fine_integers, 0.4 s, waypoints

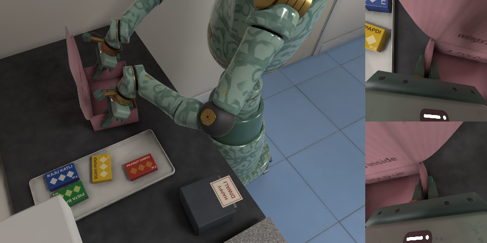R 558 6 35, 56 10 -82, 19 -98 1, 10. L 514 226 34, 57 10 -81, 19 -98 1, 9. Base. Camera 319 861 880, -6 -59 -81, -100 9 0
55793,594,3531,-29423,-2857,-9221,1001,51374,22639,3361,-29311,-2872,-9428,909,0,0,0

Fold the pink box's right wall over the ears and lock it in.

55807,605,2044,-29502,-2901,-9223,897,51511,22662,3104,-29275,-2885,-9686,624,-1,2,4
